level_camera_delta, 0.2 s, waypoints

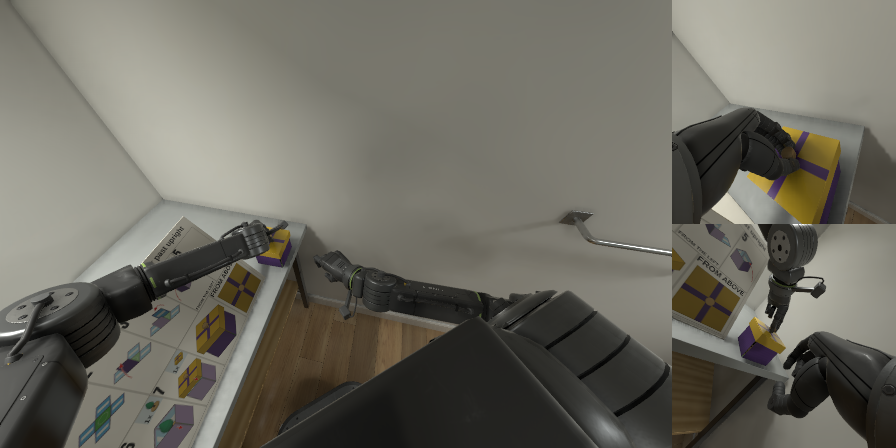R -39 569 324, -36 87 35, -63 -50 60, 11, tips 14 23 90, 14 56 92, 5 36 62, -8 34 56, -18 33 50. L -215 565 441, 19 94 29, 65 9 -75, 12, tips 13 -25 105, 21 -49 106, 5 -51 106, -8 -34 51, -18 -34 46. Base. Head -26 49. Camera 666, 0 75 66, 100 0 0

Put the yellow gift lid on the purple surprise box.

R500500500500500500501t500500500i501500499m500500499r500500500l500500499 L500503500500500500488t501493498i499505498m500503499r500500500l501500499 B500500500 E500500
